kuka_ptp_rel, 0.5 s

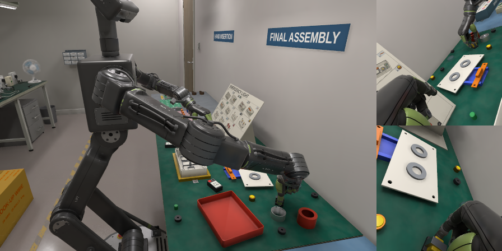R joints 68 47 -91 54 125 -48 -70, 572 -322 23, 0 0 -100, 55 84 0, 8, tips 15 31 125, 15 65 126, 6 44 70, -10 41 62, -21 40 56. L joints 45 62 -69 128 41 -34 34, 406 106 127, 15 -29 -95, -71 63 -30, 72, tips 15 12 123, 16 -105 124, 6 -45 80, -10 -40 74, -22 -38 72. Torso joints 459. Base. Camera 138 -908 564, 17 91 -37, 98 -19 -1

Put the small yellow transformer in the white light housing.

R: PTP_REL {A1 1.58, A2 1.33, A3 -1.94, A4 3.06, A5 -0.24, A6 1.54, A7 2.86}
R: GRIP(0.0)
R: SET_thumb({thumb_x 0.8, thumb_y 8.2, thumb_z -3.5})
R: SET_index({index_x 1.4, index_y -7.1, index_z -2.5})
R: SET_middle({middle_x 0.1, middle_y 0.2, middle_z -3.0})
R: SET_ring({ring_x 0.1, ring_y 1.0, ring_z -2.4})
R: SET_little({little_x -0.4, little_y 0.5, little_z -1.7})
L: PTP_REL {A1 -0.01, A2 0.03, A3 0.01, A4 0.05, A5 -0.03, A6 0.00, A7 0.03}
L: GRIP(57.6)
L: SET_thumb({thumb_x 0.1, thumb_y -10.7, thumb_z 0.9})
L: SET_index({index_x 0.1, index_y 10.7, index_z 0.8})
L: SET_middle({middle_x -0.2, middle_y 1.1, middle_z -4.0})
L: SET_ring({ring_x 0.1, ring_y -0.4, ring_z -3.2})
L: SET_little({little_x 1.0, little_y 0.1, little_z -4.1})
